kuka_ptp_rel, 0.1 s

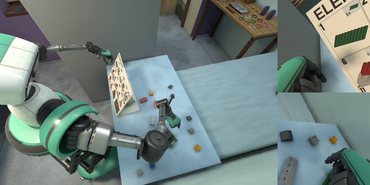R joints 55 67 -83 85 44 -82 128, 415 -510 790, -1 0 -100, -12 -99 0, 64, tips 15 -6 125, 15 101 125, 6 44 74, -10 40 66, -22 39 60. L joints 75 45 -92 76 76 -36 8, 606 200 868, 0 0 -100, -88 47 0, 14, tips 15 -27 124, 15 -67 125, 7 -43 74, -10 -40 66, -21 -39 60. Torso joints 315. Base. Camera 39 -489 1697, 44 30 -85, 53 -85 -3

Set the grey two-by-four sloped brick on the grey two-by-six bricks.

R: PTP_REL {A1 0.29, A2 -1.64, A3 0.01, A4 -3.18, A5 -1.19, A6 3.44, A7 -4.59}
R: GRIP(63.4)
L: PTP_REL {A1 0.01, A2 0.05, A3 -0.01, A4 0.10, A5 -0.06, A6 0.00, A7 0.08}
L: GRIP(13.6)
